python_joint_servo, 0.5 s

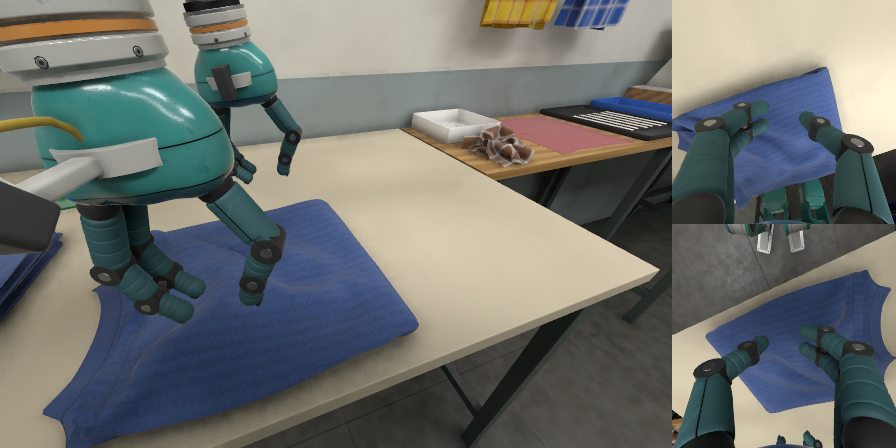R joints 94 14 -81 92 86 -88 7, 336 91 897, 0 -10 -100, 0 100 -10, 33, tips 0 -26 145, 12 24 147, -12 25 146. L joints 69 32 -45 77 -116 94 -43, 554 100 903, 10 -11 -99, -2 -99 11, 33, tips 0 26 146, 12 -24 147, -12 -24 147. Torso joints 486. Base. Head 0 35. Camera 196 0 1059, 81 0 -58, 0 -100 0
right.servo_j([1.648, 0.243, -1.415, 1.609, 1.510, -1.531, 0.127])
right.gripper.move(0.033)
right.move_thumb(0.000, -0.026, 0.145)
right.move_index(0.012, 0.024, 0.147)
right.move_middle(-0.012, 0.025, 0.146)
left.servo_j([1.202, 0.558, -0.782, 1.338, -2.029, 1.643, -0.745])
left.gripper.move(0.033)
left.move_thumb(0.000, 0.026, 0.146)
left.move_index(0.012, -0.024, 0.147)
left.move_middle(-0.012, -0.024, 0.147)
torso.move(0.486)
base.move(0.000, 0.000, 0.000)
head.move(-0.001, 0.619)

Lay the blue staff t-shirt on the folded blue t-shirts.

right.servo_j([1.648, 0.243, -1.415, 1.611, 1.510, -1.532, 0.129])
right.move_thumb(0.000, -0.025, 0.145)
right.move_middle(-0.012, 0.024, 0.146)
left.servo_j([1.201, 0.559, -0.782, 1.344, -2.030, 1.643, -0.742])
left.move_thumb(0.000, 0.025, 0.146)
base.move(0.003, -0.007, -0.295)
